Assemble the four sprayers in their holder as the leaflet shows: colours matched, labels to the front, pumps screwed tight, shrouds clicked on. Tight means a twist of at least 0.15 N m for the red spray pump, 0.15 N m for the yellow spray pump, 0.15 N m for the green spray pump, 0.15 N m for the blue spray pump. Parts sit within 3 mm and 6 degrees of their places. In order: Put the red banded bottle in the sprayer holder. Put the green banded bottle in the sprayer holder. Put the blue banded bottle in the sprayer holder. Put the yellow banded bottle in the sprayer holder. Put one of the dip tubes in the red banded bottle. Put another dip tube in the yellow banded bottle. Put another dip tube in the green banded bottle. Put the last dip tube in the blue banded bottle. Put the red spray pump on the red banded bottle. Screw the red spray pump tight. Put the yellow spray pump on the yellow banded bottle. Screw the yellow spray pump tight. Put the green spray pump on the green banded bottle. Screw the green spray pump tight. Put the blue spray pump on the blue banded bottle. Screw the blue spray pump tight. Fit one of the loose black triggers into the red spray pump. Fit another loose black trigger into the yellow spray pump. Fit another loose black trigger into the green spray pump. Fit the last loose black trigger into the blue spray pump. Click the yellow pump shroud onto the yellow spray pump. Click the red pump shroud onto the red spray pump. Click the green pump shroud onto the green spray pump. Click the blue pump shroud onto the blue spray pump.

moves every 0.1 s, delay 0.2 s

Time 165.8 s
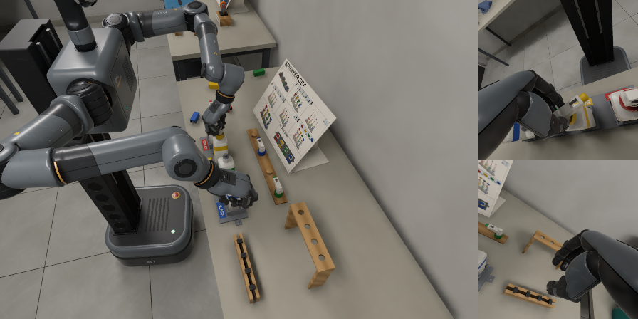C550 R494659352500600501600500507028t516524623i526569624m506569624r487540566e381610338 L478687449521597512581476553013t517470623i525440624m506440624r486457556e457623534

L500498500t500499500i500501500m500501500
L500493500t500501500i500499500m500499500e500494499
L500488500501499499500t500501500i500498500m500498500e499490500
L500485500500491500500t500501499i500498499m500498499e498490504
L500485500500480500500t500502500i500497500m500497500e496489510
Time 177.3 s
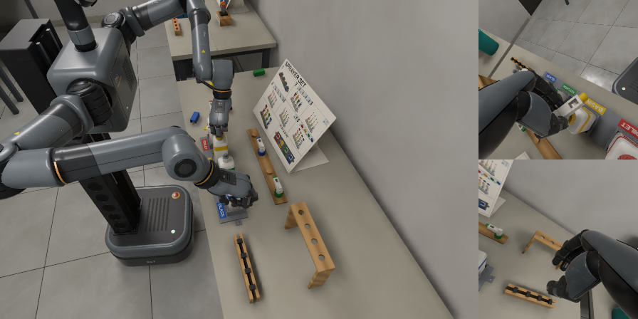C550 R494659352500600501600500507028t516524623i526569624m506569624r487540566e381610338 L479688448507597523522476595013t517468623i525439625m506439624r487458557e453609539

L499500502501549500500
L499500503501548500500e506510480
L500500503501545499500
L501499502501540499500
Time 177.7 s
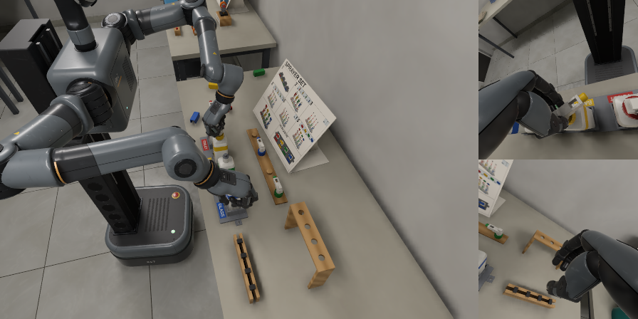C550 R494659352500600501600500507028t516524623i526569624m506569624r487540566e381610338 L478688449521597512581476554013t517468623i525439625m506439624r487458557e457617532

L501500502501529499500e502500488
L501500502500518499500
L500500501501510499500i498519494m500510495r500499499
hold
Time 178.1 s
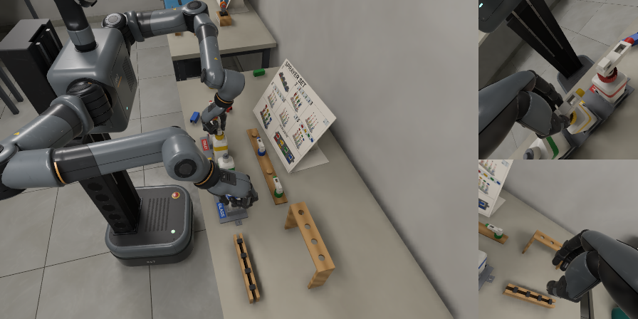C550 R494659351500600501600500507028t516524623i526569624m506569624r487540566e381610338 L478688449524597498597476500013t520469624i525437625m506441624r487458557e458619526

L501500501t497470488i498519493
hold
Lt498477492i499515495m500507497
Lt499492498i500505499m500502499
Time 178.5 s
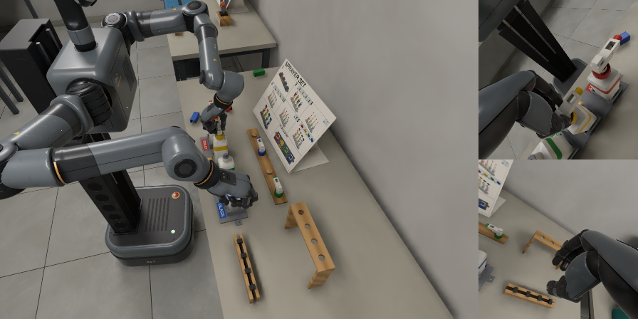C550 R494659351500600501600500507028t516524623i526569624m506569624r487540566e381610338 L478688449524597497597476493013t521469624i525437625m506442624r486457556e459619525

L501499501t500501500i500499500m500499500
L501498501t500501500i500499500m500498500
L500496500t499501500i500498500m500498500
L499487500t499502500i500498500m500497500
L500478500499499500500t499505499i501495499m500493500r500501502
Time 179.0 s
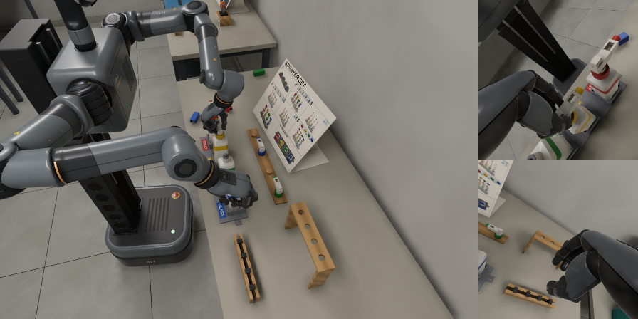C550 R494659352500600501600500507028t516524623i526569624m506569624r487540566e381610338 L479688449525597497597475492017t522471624i525435626m506441624r486457556e459619525

L506470503497491502500t497510499i501491499m500488500r500501505
L512468506495481503500t497510499i501490499m500486500r500501505e495488516
L516477508493475504500t497507500m500490501r500501505e494490520
L517487508493472505500t498503500i500497500r500501505
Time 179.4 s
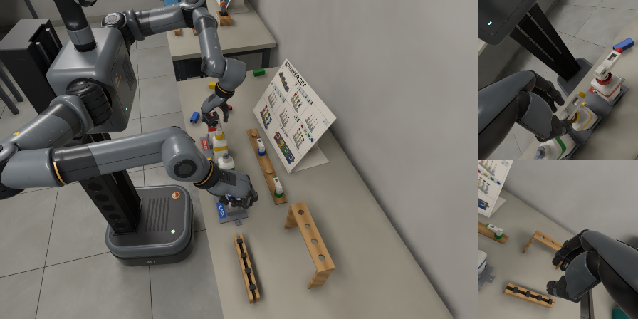C550 R494659351500600501600500507028t516524623i526569624m506569624r487540566e381610338 L480677450523597496597477502031t520478624i526428625m506432624r487458559e458616527

L518494508493470505500t498501500r500501505
L519498509493470505500m500499500
L518499509493470506500
L518499509494470506500e492502521
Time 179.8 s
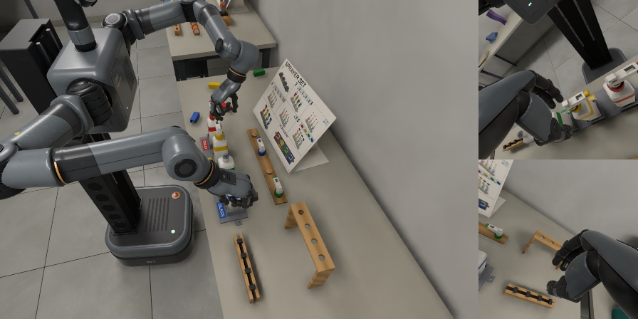C550 R494659352500600501600500507028t516524623i526569624m506569624r487540566e381610338 L488672454518598495588486546042t517483623i526423625m506425625r487459565e455614536

L518501509495470505500e492499519
L518504508495470505500e491500519
L517512508495471505500e492503517
L516521508496474505500e494505513
